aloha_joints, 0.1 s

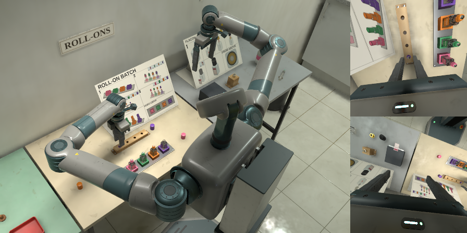R joints 132 75 -105 110 -71 110 -143, 454 -484 1117, 0 -1 -100, 0 100 -1, 128. L joints 87 18 -93 102 -93 87 -16, 558 10 861, 0 0 -100, -99 17 0, 32. Torso joints 647. Base. Camera -239 694 2137, 40 -56 -72, -78 -63 6
[1.522, 0.320, -1.616, 1.784, -1.632, 1.518, -0.275, 0.25, 2.307, 1.307, -1.835, 1.922, -1.241, 1.924, -2.496, 1.00, 0.647, 0.000, 0.000, 0.000]

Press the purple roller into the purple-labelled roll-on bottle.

[1.517, 0.319, -1.620, 1.785, -1.641, 1.512, -0.273, 0.25, 2.307, 1.307, -1.835, 1.921, -1.241, 1.924, -2.496, 1.00, 0.647, 0.000, 0.000, 0.000]
